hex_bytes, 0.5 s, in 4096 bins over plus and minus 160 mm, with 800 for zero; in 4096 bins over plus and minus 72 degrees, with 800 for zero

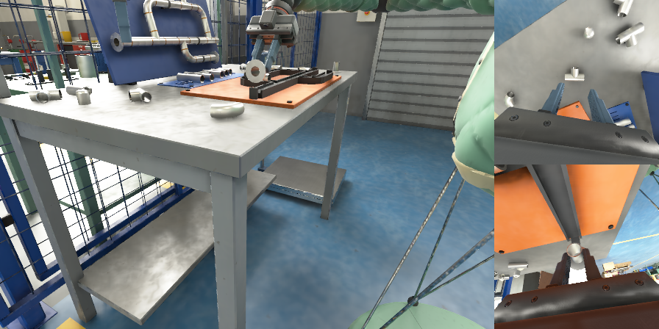R 32 62 671, -30 77 -57, 88 0 -47, 24. L -265 3 657, 0 100 0, -38 0 93, 46. Camera 943, 0 43 90, 100 -1 0

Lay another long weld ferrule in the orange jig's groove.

8E980292E800800800FF87FD80380080080080194C
